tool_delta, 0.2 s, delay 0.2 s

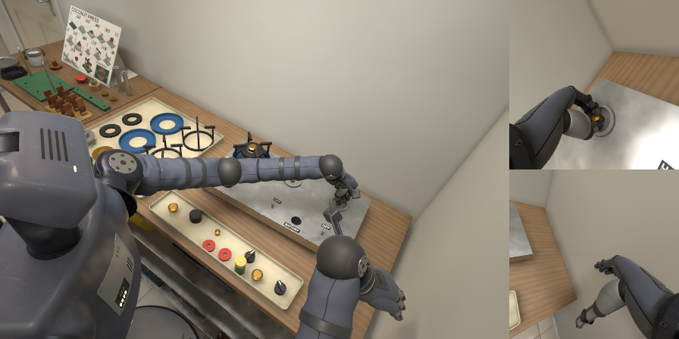R 270 598 244, 0 100 0, 100 0 6, 96, tips 15 -12 123, 21 106 124, 4 106 125, -13 107 122, -28 104 102. L 371 788 664, -1 100 1, -86 0 -51, 7, tips 20 -36 124, 24 -59 125, 5 -56 124, -10 -41 57, -22 -41 52. Base. Camera 871, 6 71 70, 100 -9 0

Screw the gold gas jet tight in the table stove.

R500500500 L501499499500501554493t493481492i498510496m500506497r500499499l500500500 B500500500
